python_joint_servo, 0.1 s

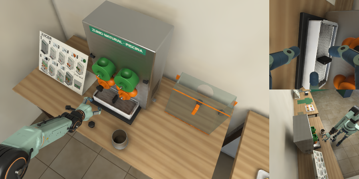R joints 8 25 109 13 -9 23, 614 -98 151, 69 -14 -71, 48 -64 60, 58, tips 0 -37 147, 32 19 147, -32 18 147. Torso joints 198. Base. Camera 162 -371 1095, 53 4 -84, 10 -99 2
arm.servo_j([0.133, 0.437, 1.896, 0.228, -0.159, 0.399])
arm.gripper.move(0.058)
arm.move_thumb(0.000, -0.037, 0.147)
arm.move_index(0.032, 0.019, 0.147)
arm.move_middle(-0.032, 0.018, 0.147)
torso.move(0.198)
base.move(0.000, 0.000, 0.000)

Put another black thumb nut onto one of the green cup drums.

arm.servo_j([0.143, 0.437, 1.865, 0.121, -0.050, 0.373])
arm.move_thumb(0.000, -0.037, 0.146)
arm.move_index(0.032, 0.018, 0.147)
